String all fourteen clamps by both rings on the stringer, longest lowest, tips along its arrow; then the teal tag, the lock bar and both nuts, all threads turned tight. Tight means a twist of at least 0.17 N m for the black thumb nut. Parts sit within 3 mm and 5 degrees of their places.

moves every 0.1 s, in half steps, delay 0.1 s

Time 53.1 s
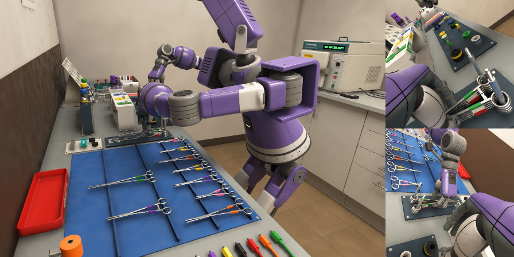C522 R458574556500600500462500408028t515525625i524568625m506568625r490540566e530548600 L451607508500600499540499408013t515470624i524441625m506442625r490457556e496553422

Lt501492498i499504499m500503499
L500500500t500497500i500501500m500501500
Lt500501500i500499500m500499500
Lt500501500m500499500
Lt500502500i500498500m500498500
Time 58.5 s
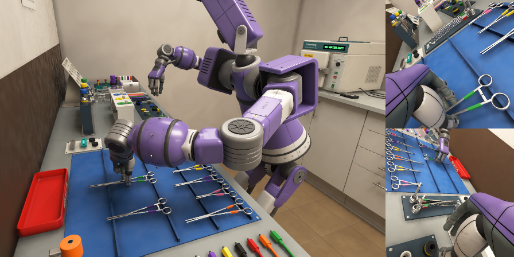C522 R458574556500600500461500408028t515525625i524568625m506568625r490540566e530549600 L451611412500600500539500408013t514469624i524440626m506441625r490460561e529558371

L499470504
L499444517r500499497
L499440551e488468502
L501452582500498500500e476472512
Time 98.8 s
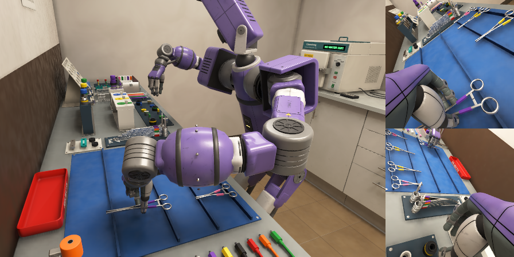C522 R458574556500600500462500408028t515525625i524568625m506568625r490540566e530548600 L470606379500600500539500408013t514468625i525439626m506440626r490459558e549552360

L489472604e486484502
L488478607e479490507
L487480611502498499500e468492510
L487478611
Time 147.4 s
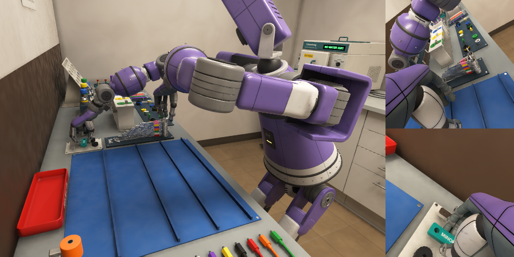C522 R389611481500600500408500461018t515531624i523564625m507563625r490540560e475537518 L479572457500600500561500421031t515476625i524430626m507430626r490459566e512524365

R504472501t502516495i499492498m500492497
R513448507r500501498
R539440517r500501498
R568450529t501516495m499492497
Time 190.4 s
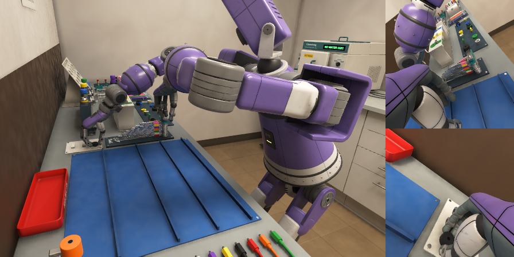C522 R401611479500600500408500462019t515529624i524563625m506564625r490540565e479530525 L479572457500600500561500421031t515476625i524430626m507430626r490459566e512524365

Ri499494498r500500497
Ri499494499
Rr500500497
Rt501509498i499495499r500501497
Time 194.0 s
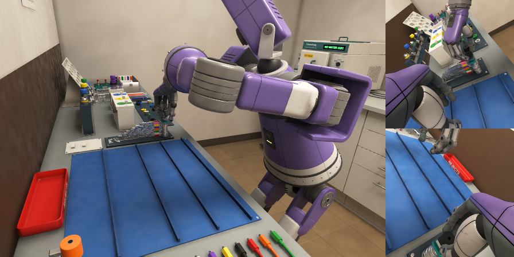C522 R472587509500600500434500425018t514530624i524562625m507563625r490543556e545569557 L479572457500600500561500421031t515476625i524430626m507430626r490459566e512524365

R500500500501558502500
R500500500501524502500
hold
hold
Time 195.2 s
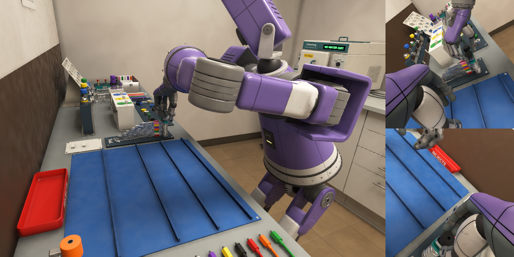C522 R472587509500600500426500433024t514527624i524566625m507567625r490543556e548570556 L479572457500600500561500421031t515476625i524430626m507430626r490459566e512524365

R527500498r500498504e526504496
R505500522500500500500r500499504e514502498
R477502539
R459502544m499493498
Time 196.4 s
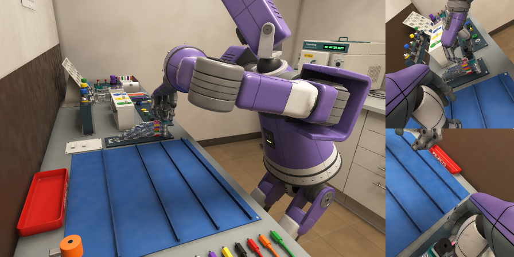C522 R470587506500600500426500432037t508517624i523569625m506569625r490540564e544568557 L479572458500600499561500421031t515476625i524430626m507430626r490459566e512524365

R534500500t507508499
R530502522t502502500
R517500533t499500500r500500501
R498500534
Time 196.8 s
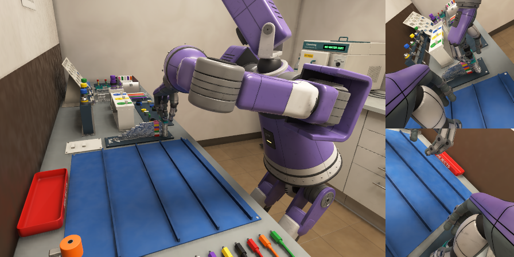C522 R476587506500600500426500432030t517524624i523569625m506570625r490541565e551571555 L479572457500600500561500421031t515476625i524430626m507430626r490459566e512524365

R475500539
R458502545m499493499
R457502528i500499500m499490498
R463502508i499493499m500496499
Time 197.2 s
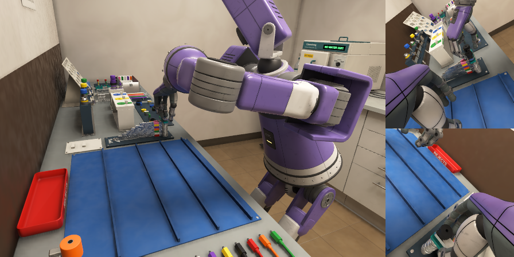C522 R471587513500600500427500432034t515524624i525575626m506570625r490541566e550571556 L479572457500600500561500421031t515476625i524430626m507430626r490459566e512524365

R472500484m500501500
R484500469i500499500
R508498458
R530500455i500501500e509496501
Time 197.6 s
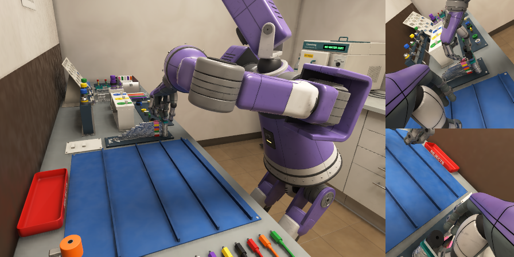C522 R466587510500600500426500432030t515524624i524569625m506570625r490541566e544568557 L479572457500600500561500421031t515476625i524430626m507430626r490459566e512524365

R539500463
R536500476t509506500
R533500498t507508500
R530500522t502502500
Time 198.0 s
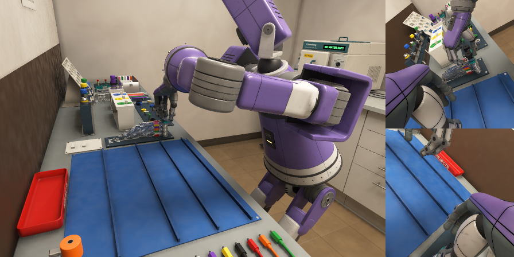C522 R473587504500600500426500432032t515523624i524570625m506570625r490541566e547568557 L479572457500600500561500421031t515476625i524430626m507430626r490459566e512524365

R517500533t499500500
R498500534
R475500539
R458502545m499493499
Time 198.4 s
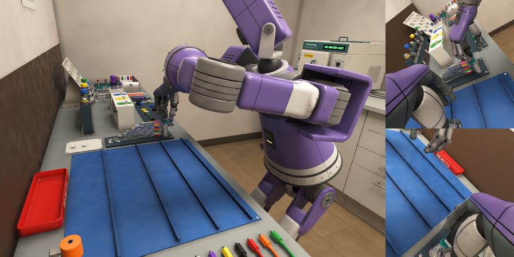C522 R476587509500600500427499432035t516524624i524570625m507577627r490541566e552571555 L479572457500600500561500421031t515476625i524430626m507430626r490459566e512524365

R457502528m499490498
R464502505i498493499m500496499
R474500483m500501500
R484498469i500499500
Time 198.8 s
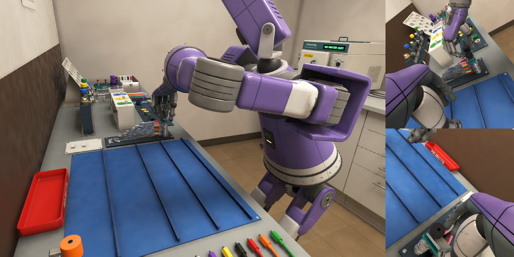C522 R468587513500600500426500432030t515524624i524570625m506568625r490541566e547569557 L479572458500600500561500421031t515476625i524430626m507430626r490459566e512524365

R506500458
R527500454
R539500463
R538500475t508506500
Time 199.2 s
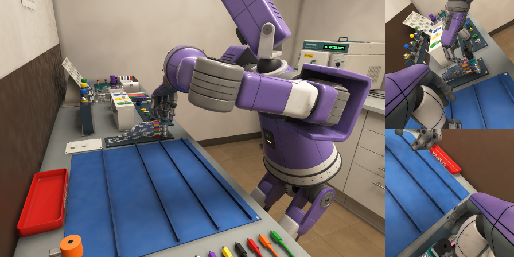C522 R470587506500600500426500432038t508516624i524569625m506570625r490541566e544568557 L479572458500600499561500421031t515476625i524430626m507430626r490459566e512524365

R534500500t507509499
R530502522t502503500
R517500533t499500500
R498500534
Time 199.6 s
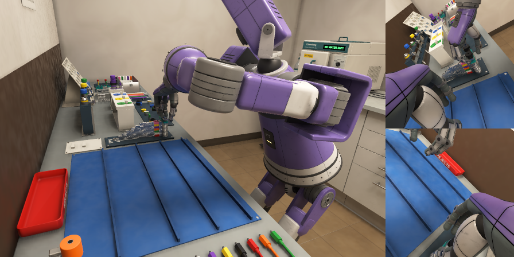C522 R476587506500600500426500432030t517525624i524569625m506570625r490541566e550571556 L479572457500600500561500421031t515476625i524430626m507430626r490459566e512524365

R475500539t499499500
R459502542m499493498
R457502528m499490498
R463502508m500496499
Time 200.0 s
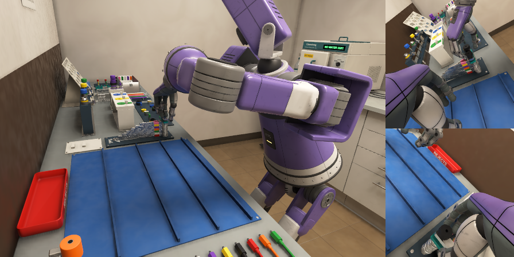C522 R471587513500600500427500432034t515524624i525575626m506571625r490541566e550571556 L479572457500600500561500421031t515476625i524430626m507430626r490459566e512524365

R472500484i498495499m500500501
R484500469i499499500e477480507
R508498458m500501500
R530500455
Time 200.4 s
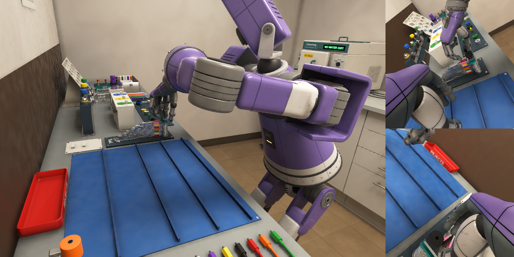C522 R466587510500600500426500432031t515524624i523569625m506570626r490541566e544567557 L479572457500600500561500421031t515476625i524430626m507430626r490459566e512524365

R537500463
R536500476t508506500
R533500498t506508499
R532500521t501503500
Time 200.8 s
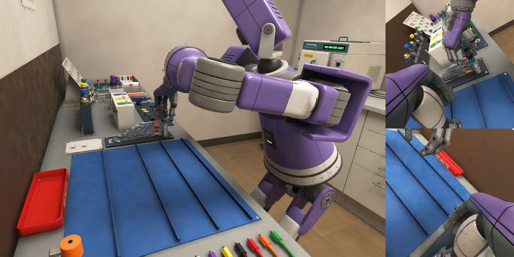C522 R473587504500600500426500432032t515523624i523569625m506570625r490541566e547568557 L479572457500600500561500421031t515476625i524430626m507430626r490459566e512524365

R517500533t499500500
R498500534
R475500539
R458502545
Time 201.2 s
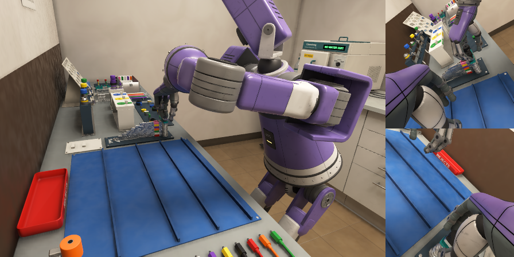C522 R476587509500600500427499432034t515524624i523569625m508577626r490541566e552571555 L479572457500600500561500421031t515476625i524430626m507430626r490459566e512524365

R457502528m499491498
R464502507
R474500483i500495499m500499500
R484500469i500499500m500501500
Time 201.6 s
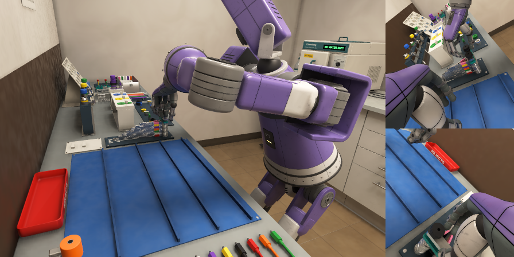C522 R468587513500600500426500432031t515524624i523570625m506569625r490541566e547569557 L479572458500600500561500421031t515476625i524430626m507430626r490459566e512524365

R506500458
R526500456i500501500
R525500467
Rt508506500
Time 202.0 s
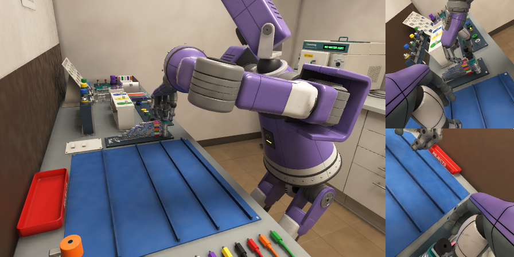C522 R469587506500600500426500432038t508517624i523569625m506570625r490541566e544568557 L479572458500600499561500421031t515476625i524430626m507430626r490459566e512524365

Rt508510499
Rt506511499
Rt504511499
R501498497t501511499
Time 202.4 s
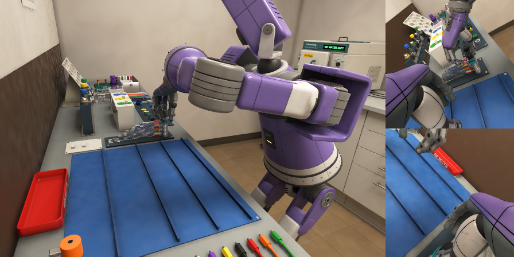C522 R470587505500600500426500432035t518519625i524570625m506570625r490541566e545568557 L479572457500600500561500421031t515476625i524430626m507430626r490459566e512524365

R511498494t499511499
R521500493
R531500505t498506499
R532500521t498497500
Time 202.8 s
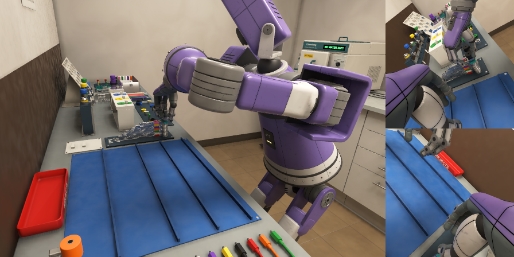C522 R473587504500600500426500432025t517530624i524570625m506570625r490541566e546569557 L479572457500600500561500421031t515476625i524430626m507430626r490459566e512524365

R517500533t498494500
R496500535e513498500
R475500539t499496500m500498500
R459502542
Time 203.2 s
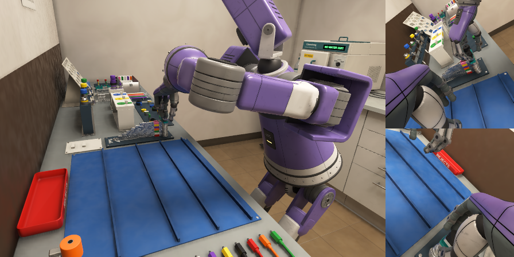C522 R476587509500600500427499432033t516525624i524570625m508577626r490541566e552571555 L479572457500600500561500421031t515476625i524430626m507430626r490459566e512524365

R457502528m498490498
R461502508m499495499
R472500484i499495500m500499500
R484500469i500499500m500502500
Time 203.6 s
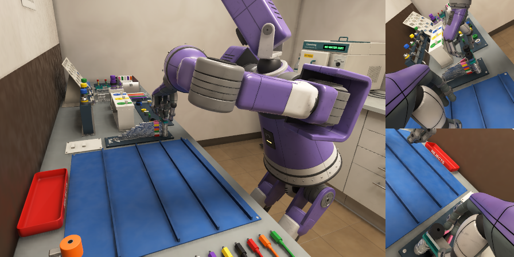C522 R468587513500600500426500432031t515523624i524570625m506568625r490541566e547569557 L479572458500600500561500421031t515476625i524430626m507430626r490459566e512524365

R508500458
R528500456m500501500
R539500463
R538500475t508507500
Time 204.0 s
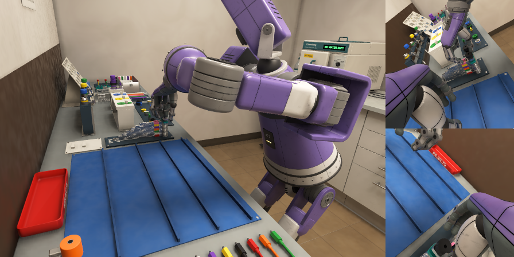C522 R470587506500600500426500432038t509516624i524569625m506570625r490541566e544567557 L479572458500600499561500421031t515476625i524430626m507430626r490459566e512524365

R534500500t506509500
R530500522t501503500
R517500533t499500500
R498500534
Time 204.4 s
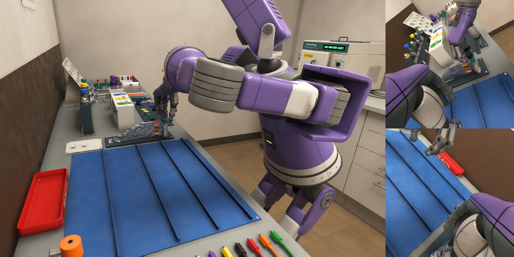C522 R476587506500600500426500433030t516525624i524569625m506570625r490541566e551571556 L479572457500600500561500421031t515476625i524430626m507430626r490459566e512524365

R475502539m500498500
R458502545m499493499
R457502528m499490498
R462502506m499496499
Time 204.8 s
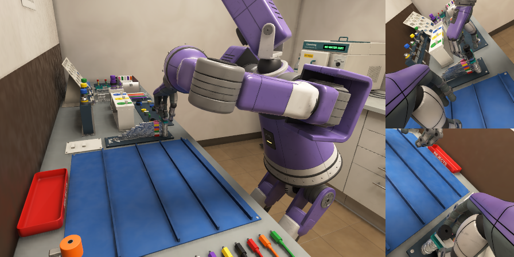C522 R471587513500600499427500432034t515524624i525576626m506571625r490541566e550571556 L479572457500600500561500421031t515476625i524430626m507430626r490459566e512524365

R472500484i499495499m499500500
R484498469i500499500m500502500e477480507
R508498458
R530500455
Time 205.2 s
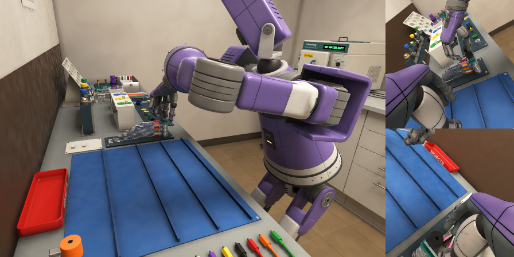C522 R466587510500600500426500432031t515524624i524569625m506570625r490541566e544567557 L479572457500600500561500421031t515476625i524430626m507430626r490459566e512524365

R537500463
R536500476t509506500
R534500500t507508500
R530502522t502503500
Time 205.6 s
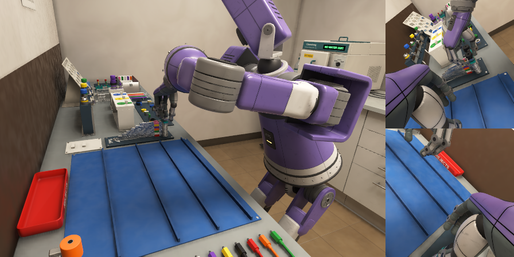C522 R474587503500600500426500432032t515523624i524570625m506570625r490541566e547568557 L479572457500600500561500421031t515476625i524430626m507430626r490459566e512524365

R517502533t499500500
R498500534
R475500539m500498500
R458500545m499493499
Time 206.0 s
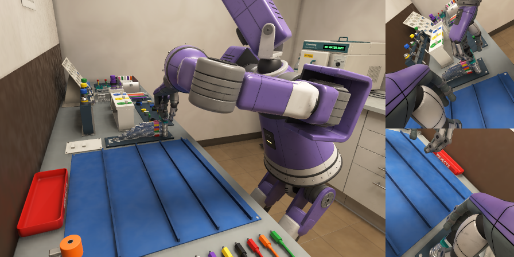C522 R476587509500600500427499432034t516524624i524570625m507577626r490541566e552571555 L479572457500600500561500421031t515476625i524430626m507430626r490459566e512524365

R457502528m499490498
R463502508m500496499
R474500483i499496499m500500501
R484498469m500502501
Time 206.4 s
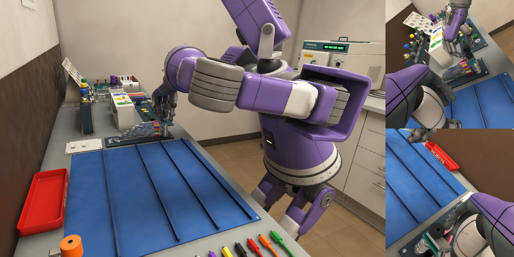C522 R468587513500600500426500432030t515524624i524570625m506568625r490541566e547569557 L479572458500600500561500421031t515476625i524430626m507430626r490459566e512524365

R508500458i499500500
R528500456i500501500
R539500463
R536500476t508507500
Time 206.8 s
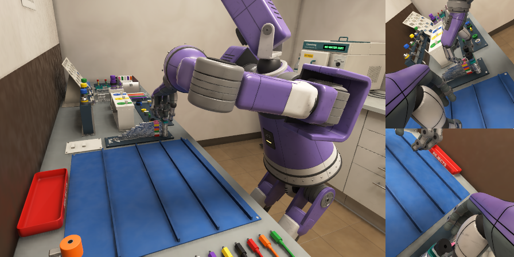C522 R470587506500600500426500432038t509517625i523570625m506570626r490541566e544568557 L479572458500600499561500421031t515476625i524430626m507430626r490459566e512524365

R534500500t506508499
R530500522t501502500
R517500533t499500500
R498500534e515498500
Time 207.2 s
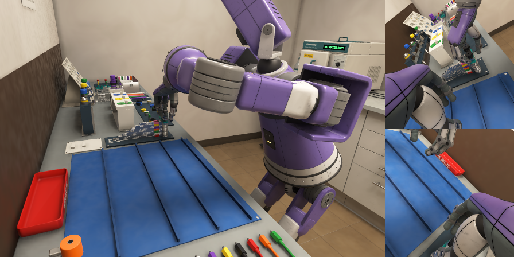C522 R477587506500600500426500433031t516524624i524570625m506570626r490541566e551571556 L479572457500600500561500421031t515476625i524430626m507430626r490459566e512524365

R474502538m500498499
R457502543m499493498
R457502528m498490497
R463502508i498494500m499496499
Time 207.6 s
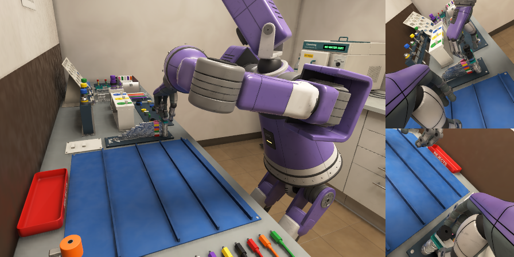C522 R471587513500600499427500432034t515524624i525575626m507571625r490541566e550570556 L479572457500600500561500421031t515476625i524430626m507430626r490459566e512524365

R474500483m500500501
R484498469i500499500m500501501
R508500458m500501500
R528500456
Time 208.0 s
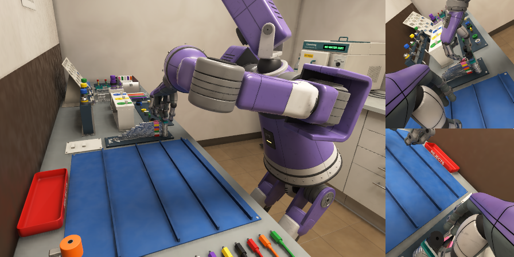C522 R467587510500600500426500432030t515524624i523569625m506569626r490541566e544567557 L479572457500600500561500421031t515476625i524430626m507430626r490459566e512524365

R539500463t503501500
R538500475t509506500
R535500497t508508499
R529500520t502503500
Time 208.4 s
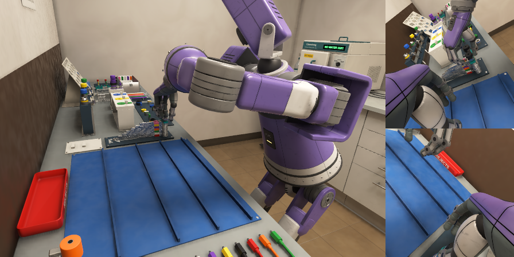C522 R474587503500600500426500432031t515523624i524570625m506570625r490541566e547568557 L479572457500600500561500421031t515476625i524430626m507430626r490459566e512524365

R515500533t499500500
R498500534
R475500539m500498500
R459502544
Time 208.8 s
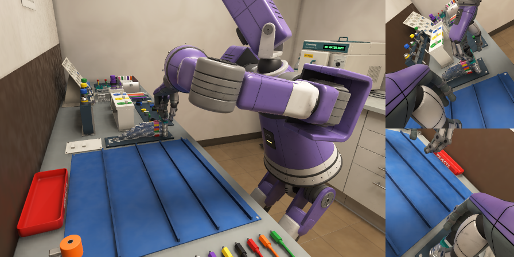C522 R476587509500600500427499432034t515524624i524570625m507577626r490541566e552571555 L479572457500600500561500421031t515476625i524430626m507430626r490459566e512524365

R455502531m499490498
R461502508
R472500484i498495499m500499499
R484498469i500499500m500502500
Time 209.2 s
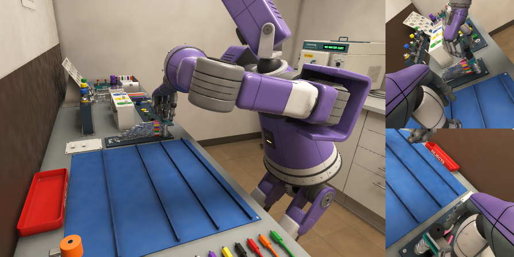C522 R468587513500600500426500432030t515524624i524570625m506568625r490541566e547569557 L479572458500600500561500421031t515476625i524430626m507430626r490459566e512524365

R508498458e493488504
R529500453
R539502463
R533500477t510506500
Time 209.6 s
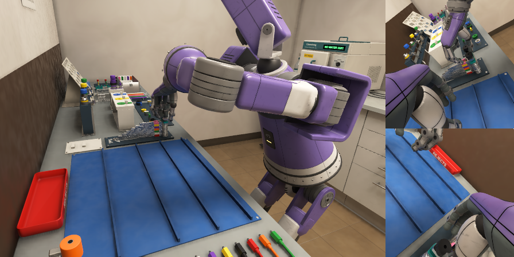C522 R470587506500600500426500432038t507517624i524570625m506570625r490541566e545567557 L479572458500600499561500421031t515476625i524430626m507430626r490459566e512524365

R511498509t508508500
R494500535t502503500
R489502533t499500500
hold
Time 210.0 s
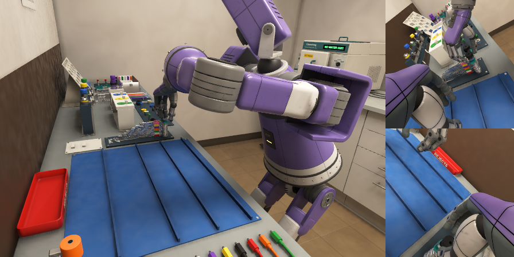C522 R472587508500600500426500432030t517525624i524570625m506570625r490541566e548569557 L479572457500600500561500421031t515476625i524430626m507430626r490459566e512524365

R501500502
hold
Ri500501500
Rt499496501i499506501m500496498
Rt499485502i497517502m499484487
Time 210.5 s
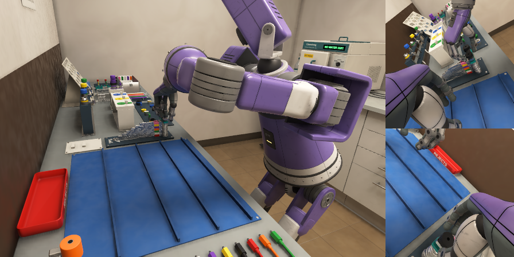C522 R472587509500600500426500432031t515524624i524570625m506570625r490541566e548569557 L479572457500600500561500421031t515476625i524430626m507430626r490459566e512524365

Rt500473501i495525501m499475469
Rt500470498i493526498m500481461
Rt500479496i494519496m501482460
Rm501498480
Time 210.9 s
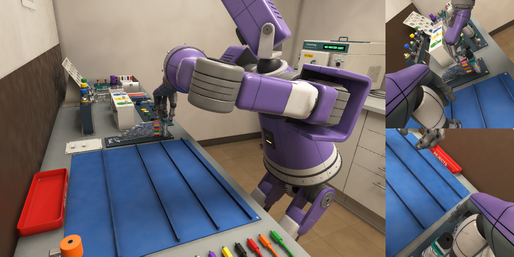C522 R471587509500600500426500432058t515498626i519596627m505546595r490541566e548569557 L479572457500600500561500421031t515476625i524430626m507430626r490459566e512524365

Rt500496499m500499492
Rm500500497
hold
Rt500507502i500498501
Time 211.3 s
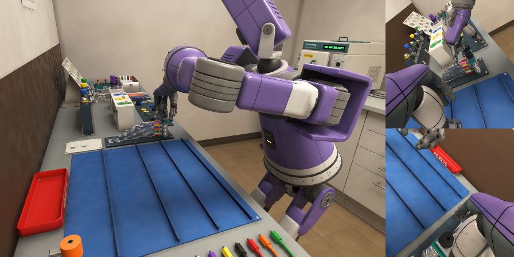C522 R472587509500600500426500432071t515488623i515603624m506544575r490541566e548569557 L479572457500600500561500421031t515476625i524430626m507430626r490459566e512524365

Rt500512501i500492501
R501502497500498500500t500511501i500488501
R501504497500484500500t500511500i500488500
R500502500500470500500t500511500i500490500
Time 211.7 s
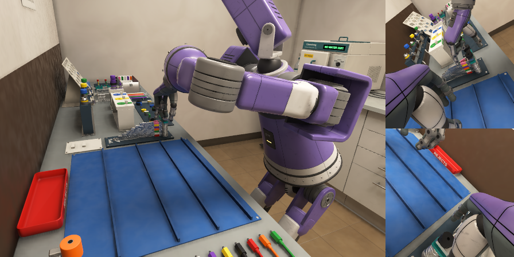C522 R472587509500600500427500432056t515499625i515595626m506544574r490541566e548569557 L479572457500600500561500421031t515476625i524430626m507430626r490459566e512524365

R499500503500462500500t500512500i500489500
R500500500500460500500t500511500i500489500
R500500500500460500500t500510500i500489500
R500500500500460500500t500509500i500490500
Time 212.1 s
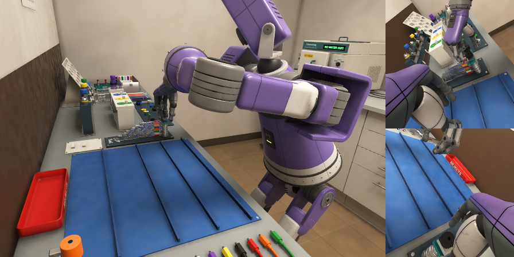C522 R472588509500600500446500416035t515512625i515581626m506544574r490541566e545568557 L479572457500600500561500421031t515476625i524430626m507430626r490459566e512524365

R500500500500458500500t500508500i500494500
R500500500500460500500t500499499i500497499
R500500500500462500500t500504499i500492498m500500498r500500499
R500500500500460500500t500503500i499499500m500499500r500499500
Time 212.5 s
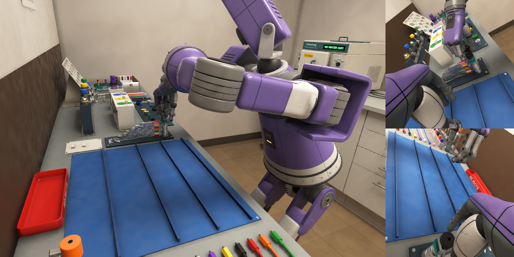C522 R472588509500600500473500404022t515521624i516572626m506544574r490541566e539565558 L479572457500600500561500421031t515476625i524430626m507430626r490459566e512524365

R500500500502460499500i500498500
R500500500502460499500t501507499i501494499m500500498r500500498
R500500500500460500500t501500500i500501500m500501500r500501500e467470502
R500500500500460500500t500499500r500500501
